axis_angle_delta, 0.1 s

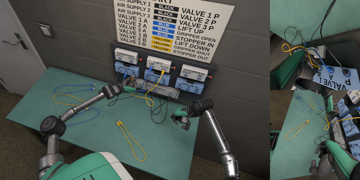R 522 -207 221, -24 -21 -95, 45 84 -30, 12, tips 17 28 106, 17 67 108, 7 43 74, -10 40 66, -22 39 60. L 731 133 230, 100 -1 1, 0 58 81, 0, tips 15 -42 123, 25 -61 126, 5 -50 123, -10 -43 56, -22 -42 50. Base. Camera 50 -138 1104, 56 20 -80, 34 -94 -1

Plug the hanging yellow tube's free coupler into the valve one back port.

right position: 0.1 0.0 0.0; gripper: 1.2; thumb: 0.0 0.0 0.0; index: 0.1 0.0 0.0; middle: 0.0 0.0 0.0; ring: 0.0 0.0 0.0; little: 0.0 0.1 0.0
left position: 0.0 0.1 0.1; rotation: 0.16 -0.96 -0.25 0.1; thumb: 0.1 -0.6 -0.3; index: -0.3 0.8 -0.3; middle: 0.1 -0.1 0.0; ring: 0.0 0.1 0.2; little: 0.0 0.1 0.2
base: 0.0 0.0 0.0
